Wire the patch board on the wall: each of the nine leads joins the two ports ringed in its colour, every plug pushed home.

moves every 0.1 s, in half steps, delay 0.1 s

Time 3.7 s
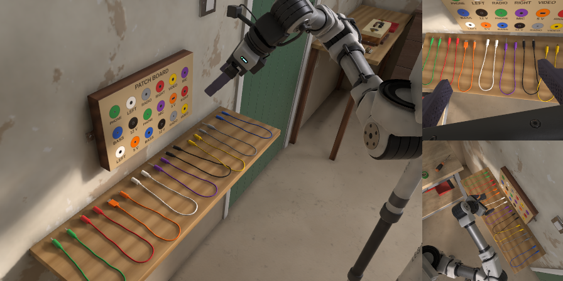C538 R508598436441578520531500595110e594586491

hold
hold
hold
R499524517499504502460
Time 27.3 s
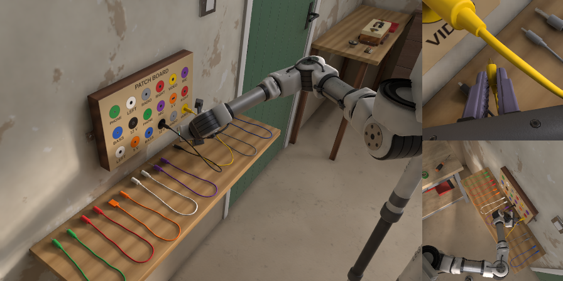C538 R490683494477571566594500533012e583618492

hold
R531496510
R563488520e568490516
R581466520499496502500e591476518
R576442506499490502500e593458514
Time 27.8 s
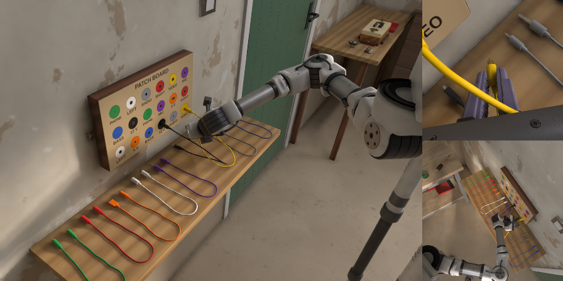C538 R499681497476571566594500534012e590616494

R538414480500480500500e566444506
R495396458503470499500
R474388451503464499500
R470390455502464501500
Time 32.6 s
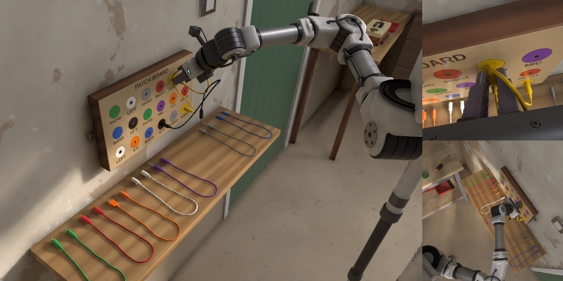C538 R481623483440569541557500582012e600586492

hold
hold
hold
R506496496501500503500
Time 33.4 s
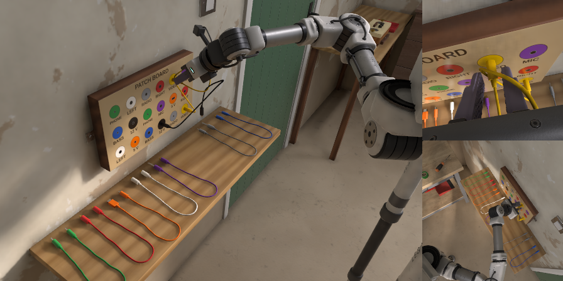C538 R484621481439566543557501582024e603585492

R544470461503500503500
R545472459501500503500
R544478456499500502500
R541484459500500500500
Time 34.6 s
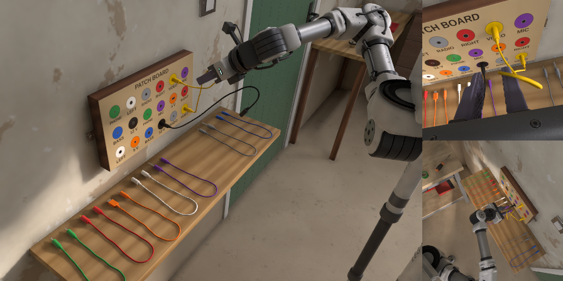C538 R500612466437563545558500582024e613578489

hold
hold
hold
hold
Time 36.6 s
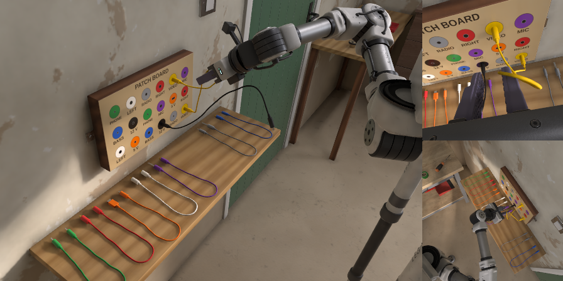C538 R500612466437563545558500582024e613578489

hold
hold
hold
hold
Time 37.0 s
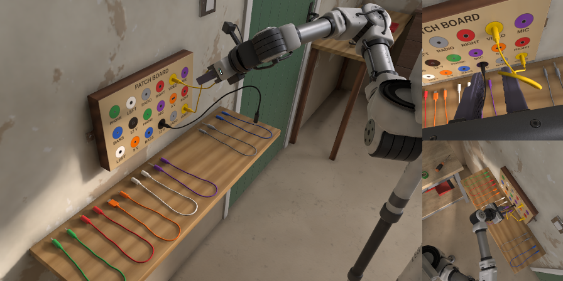C538 R500612466437563545558500582024e613578489

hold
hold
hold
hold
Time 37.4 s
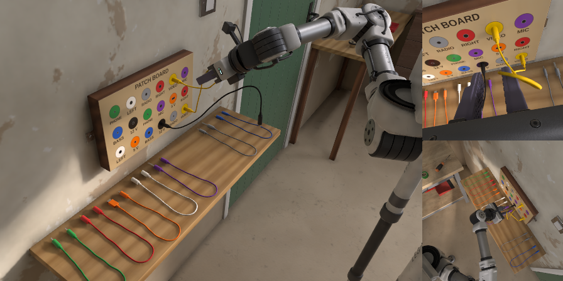C538 R500612466437563545558500582024e613578489

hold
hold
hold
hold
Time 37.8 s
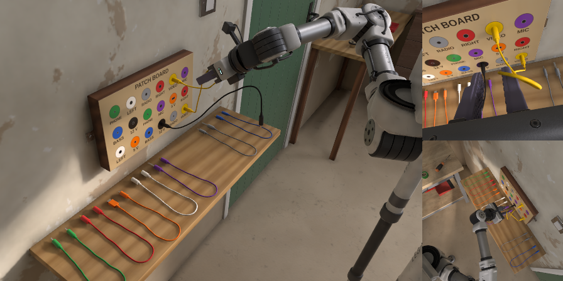C538 R500612466437563545558500582024e613578489

R505510498494500493500
R511522496489500486500
R515538496485500480500e491512505
R516550494483500475500e488516508
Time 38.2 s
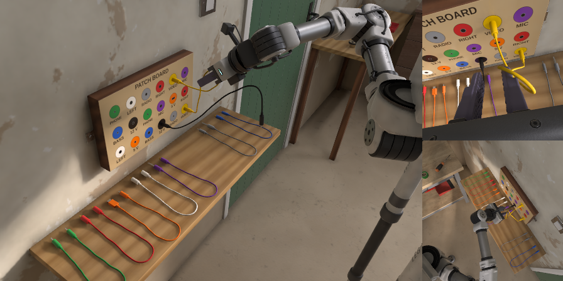C538 R501615466440568542558501582024e613578489

R517558497482500472500
R517560497482500472500
R516562499481500474500
R514564498482500476500
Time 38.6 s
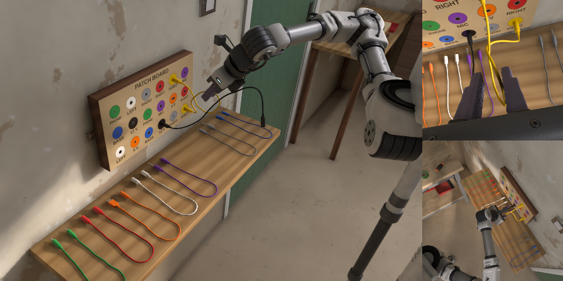C538 R505627465455583532558500582024e610581491

R511562501488500483500
R507558503493500490500
R505548504
R503534503
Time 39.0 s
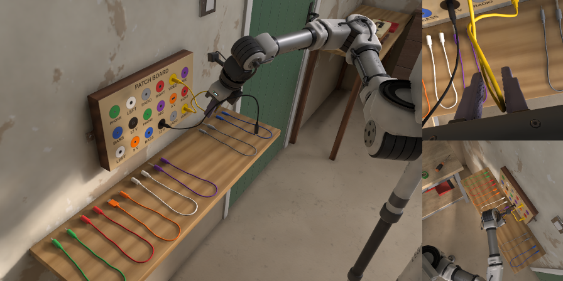C538 R507640465466591524557500582024e608587492

R501518503
R502506501
hold
hold
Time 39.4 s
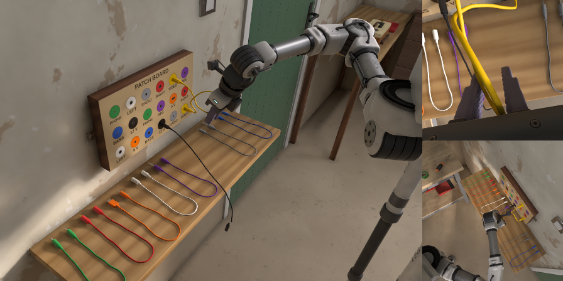C538 R508645466466591523557500582024e608589493

hold
hold
hold
hold
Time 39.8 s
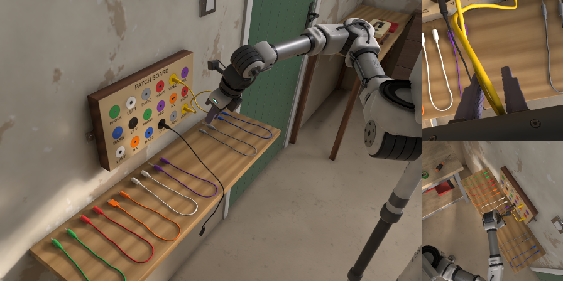C538 R508645466466591523557500582024e608589493

hold
hold
hold
hold
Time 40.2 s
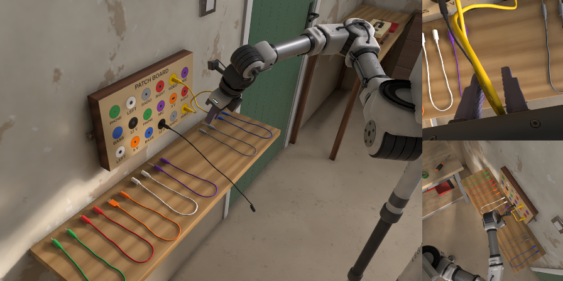C538 R508645466466591523557500582024e608589493

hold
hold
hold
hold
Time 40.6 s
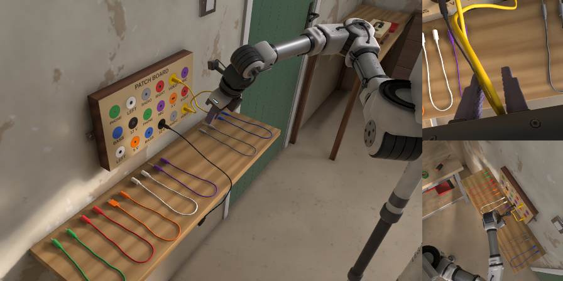C538 R508645466466591523557500582024e608589493

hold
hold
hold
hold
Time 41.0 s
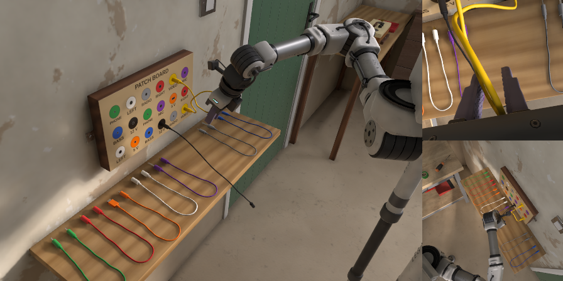C538 R508645466466591523557500582024e608589493

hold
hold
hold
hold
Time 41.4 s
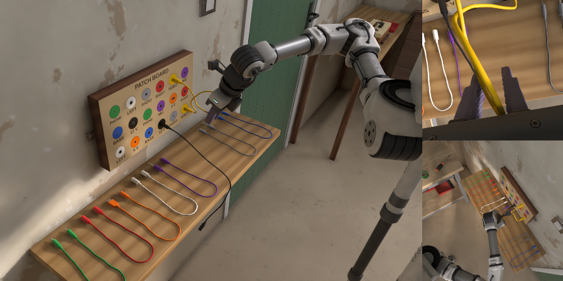C538 R508645466466591523557500582024e608589493

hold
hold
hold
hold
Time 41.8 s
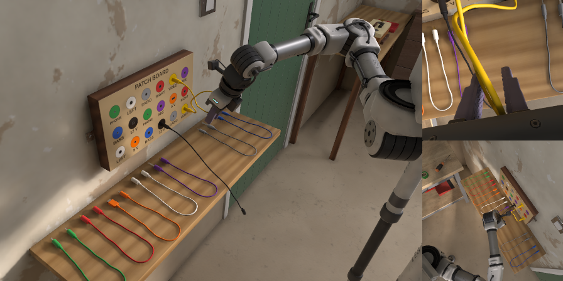C538 R508645466466591523557500582024e608589493

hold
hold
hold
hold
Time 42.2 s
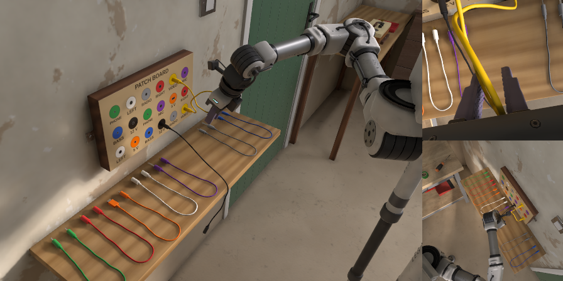C538 R508645466466591523557500582024e608589493

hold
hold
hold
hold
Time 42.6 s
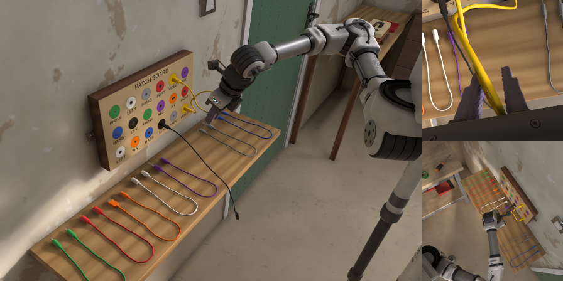C538 R508645466466591523557500582024e608589493

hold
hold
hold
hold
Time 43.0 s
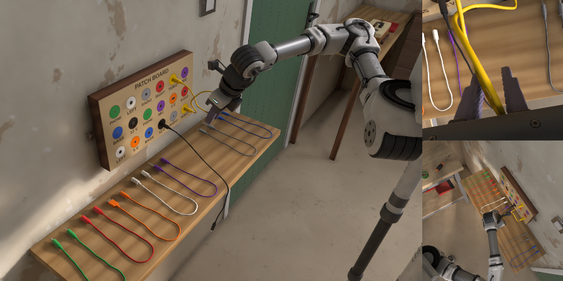C538 R508645466466591523557500582024e608589493

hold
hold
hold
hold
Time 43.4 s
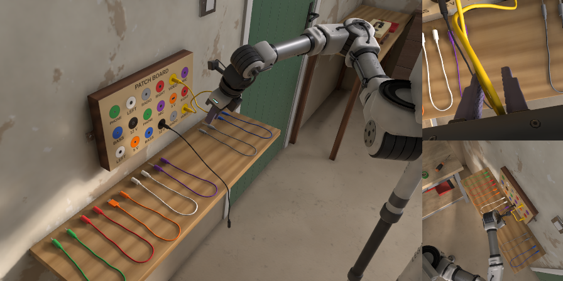C538 R508645466466591523557500582024e608589493

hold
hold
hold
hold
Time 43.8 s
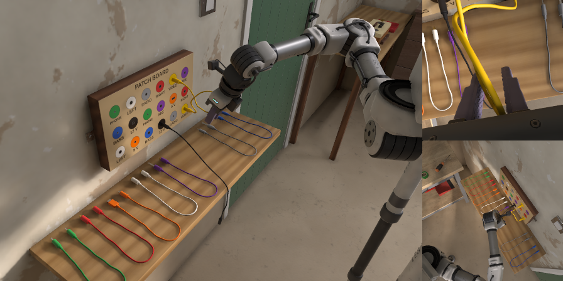C538 R508645466466591523557500582024e608589493

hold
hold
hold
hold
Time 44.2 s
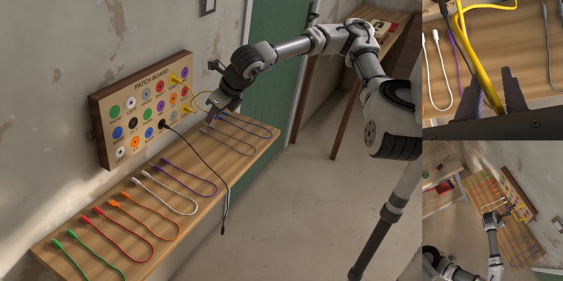C538 R508645466466591523557500582024e608589493

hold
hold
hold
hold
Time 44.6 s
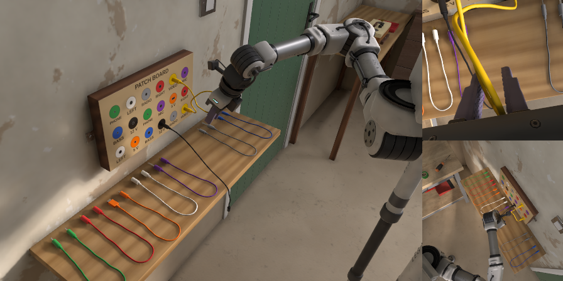C538 R508645466466591523557500582024e608589493

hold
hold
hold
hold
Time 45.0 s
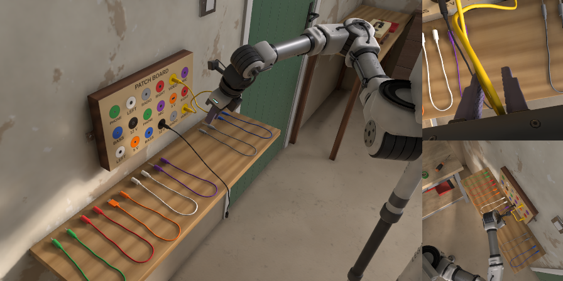C538 R508645466466591523557500582024e608589493

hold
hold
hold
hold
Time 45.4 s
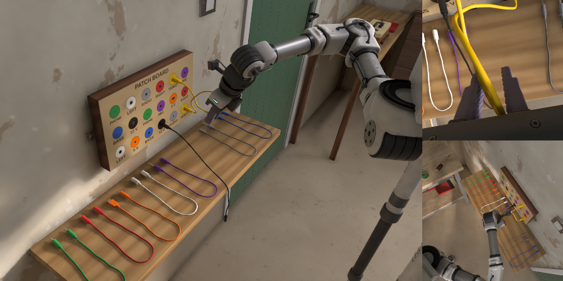C538 R508645466466591523557500582024e608589493

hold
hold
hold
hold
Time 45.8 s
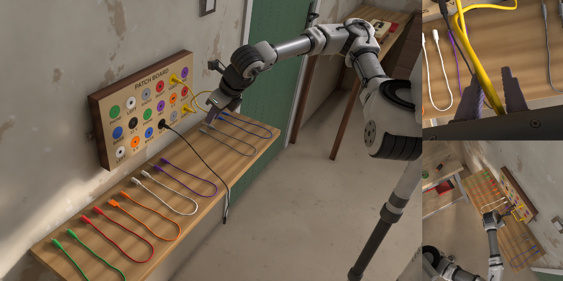C538 R508645466466591523557500582024e608589493

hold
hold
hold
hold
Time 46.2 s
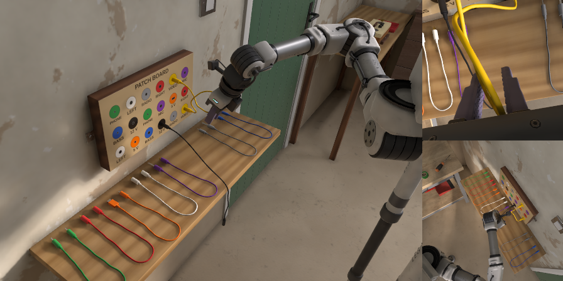C538 R508645466466591523557500582024e608589493

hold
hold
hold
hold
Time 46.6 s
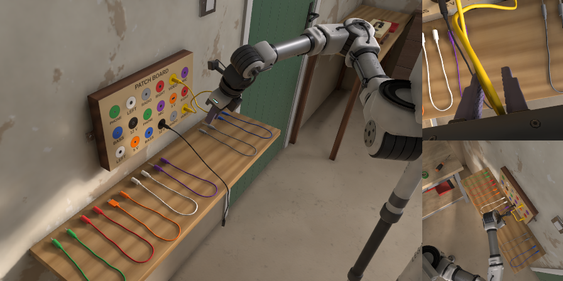C538 R508645466466591523557500582024e608589493

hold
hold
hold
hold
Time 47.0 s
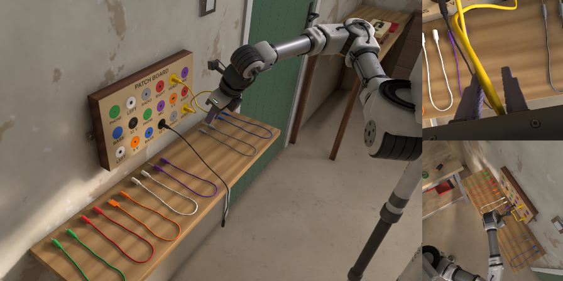C538 R508645466466591523557500582024e608589493

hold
R519502491498494499500
R542508484497486497500
R564514490498480495500
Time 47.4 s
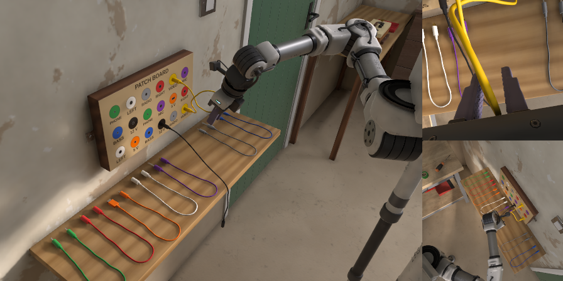C538 R510645464466592522555500584024e609589493

R575520504496476494500
R574524521496476494500
R569526536496480494500e590538486
R561530550498486495500
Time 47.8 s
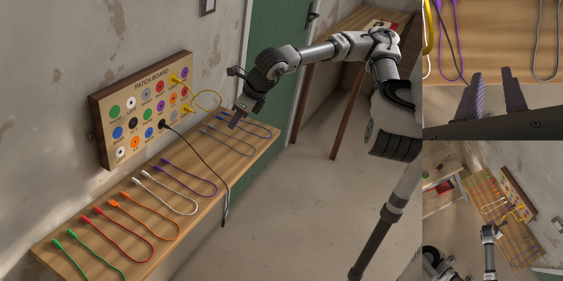C538 R526650467467593514540500592024e627593492

R553530557499490497500
R540524551
R528518539
R514510522
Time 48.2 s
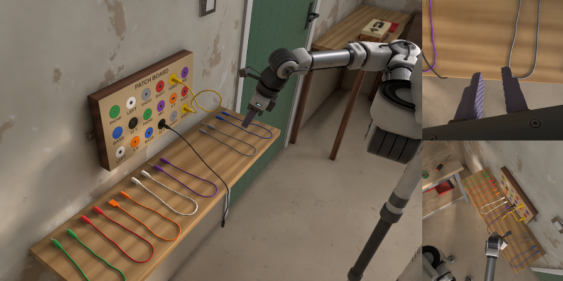C538 R536656478468594511534500594024e643601488

hold
hold
hold
R501508487499514497505
R504518471497528492500
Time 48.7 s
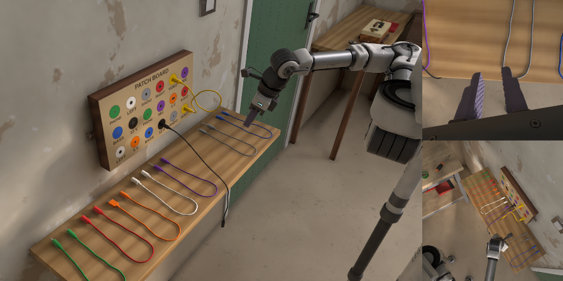C538 R537656480468594511534500594024e646602487

R508526459494540489500
R509530451492550488500
R506530448492554490500
R504528449490554489500
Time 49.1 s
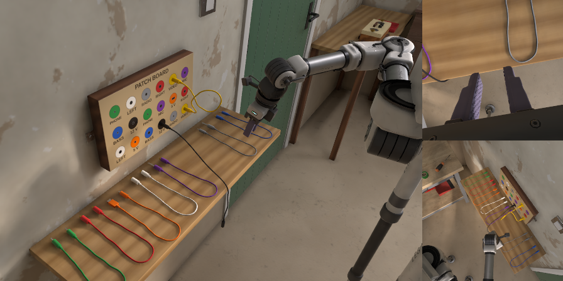C538 R539662472479596515559500580029e637598490

R503528451489552491500
R502530453488552492500
R501530454488554492500
R499530455485554493500
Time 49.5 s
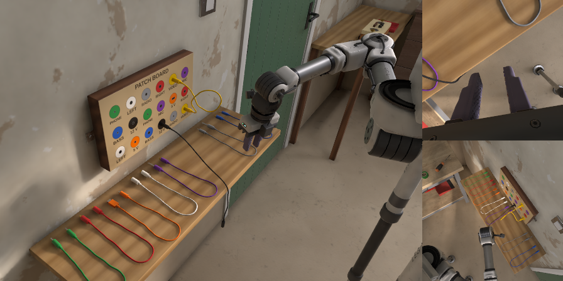C538 R539668461491599514586500551029e624599493

R496532456485554495500e463536509
R495534458486554498500
R494534460486554498500
R493534462485552500500
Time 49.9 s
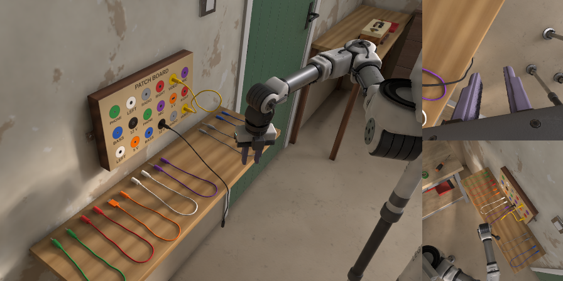C538 R539675451499600505599500512029e616605495

R490536465486552502500
R488538468488554503500
R487538470487554505500
R487538472486552507500
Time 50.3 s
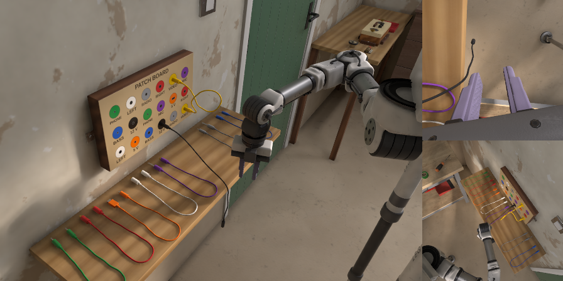C538 R537683443499600494596500472029e613614496

R487538472486552507500
R485538475488552508500e515558491
R484538477489554510500e518558489
R485536480491554511500e522560486
